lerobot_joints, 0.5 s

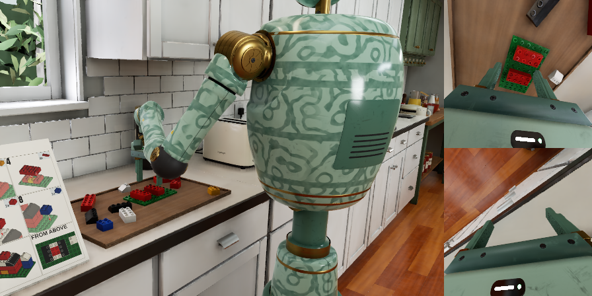R joints 39 -18 49 90 95 128 86, 436 -366 985, 0 0 -100, 0 100 0, 110. L joints 13 29 -6 104 86 -141 11, 389 341 985, 1 0 -100, 83 55 1, 67. Torso joints 502. Base. Camera -778 763 1374, 84 -50 -22, -50 -86 4
{"right_j1.pos": 39.1, "right_j2.pos": -17.9, "right_j3.pos": 49.3, "right_j4.pos": 90.2, "right_j5.pos": 94.7, "right_j6.pos": 128.3, "right_j7.pos": 86.3, "right_grip.pos": 100, "left_j1.pos": 12.7, "left_j2.pos": 28.6, "left_j3.pos": -6.5, "left_j4.pos": 103.9, "left_j5.pos": 85.8, "left_j6.pos": -141.0, "left_j7.pos": 11.3, "left_grip.pos": 61, "t1.pos": 502.4, "forward.pos": 0.0, "left.pos": 0.0, "turn_left.pos": 0.0}

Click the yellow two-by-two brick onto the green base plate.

{"right_j1.pos": 39.0, "right_j2.pos": -17.8, "right_j3.pos": 49.4, "right_j4.pos": 90.1, "right_j5.pos": 94.9, "right_j6.pos": 128.1, "right_j7.pos": 86.5, "right_grip.pos": 100, "left_j1.pos": 17.0, "left_j2.pos": 27.5, "left_j3.pos": -26.8, "left_j4.pos": 111.3, "left_j5.pos": 89.4, "left_j6.pos": -142.4, "left_j7.pos": 61.8, "left_grip.pos": 50, "t1.pos": 503.0, "forward.pos": 0.1, "left.pos": -0.1, "turn_left.pos": 0.0}
